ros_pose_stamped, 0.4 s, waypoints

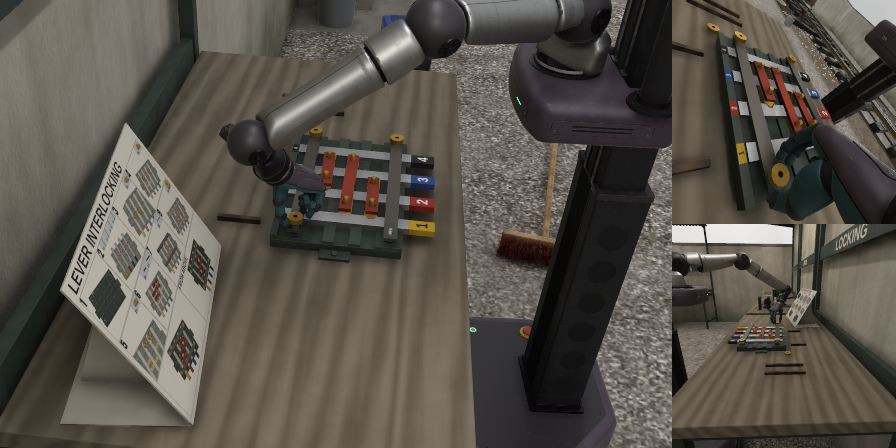R 562 207 63, 0 0 -100, -73 -68 0, 38, tips 15 20 124, 24 73 125, 6 73 125, -10 41 62, -22 39 55. Base. Camera 512 1410 951, -2 -80 -60, -100 -2 5
pose: {position: {x: 0.5620, y: 0.2073, z: 0.0626}, orientation: {x: 0.916, y: -0.401, z: 0.000, w: 0.001}}
gripper: {position: 0.0382}
thumb: {thumb_x: 0.0149, thumb_y: 0.0198, thumb_z: 0.1244}
index: {index_x: 0.0240, index_y: 0.0726, index_z: 0.1255}
middle: {middle_x: 0.0064, middle_y: 0.0733, middle_z: 0.1249}
ring: {ring_x: -0.0103, ring_y: 0.0409, ring_z: 0.0623}
little: {little_x: -0.0218, little_y: 0.0392, little_z: 0.0555}
base: {forward: 0.0000, left: 0.0000, turn_left: 0.000}

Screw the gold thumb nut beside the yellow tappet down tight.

pose: {position: {x: 0.5618, y: 0.2079, z: 0.0627}, orientation: {x: 1.000, y: -0.029, z: 0.001, w: -0.002}}
gripper: {position: 0.0374}
thumb: {thumb_x: 0.0150, thumb_y: 0.0203, thumb_z: 0.1244}
index: {index_x: 0.0240, index_y: 0.0729, index_z: 0.1251}
middle: {middle_x: 0.0063, middle_y: 0.0735, middle_z: 0.1247}
ring: {ring_x: -0.0103, ring_y: 0.0405, ring_z: 0.0663}
little: {little_x: -0.0212, little_y: 0.0382, little_z: 0.0579}
base: {forward: -0.0001, left: 0.0000, turn_left: 0.000}
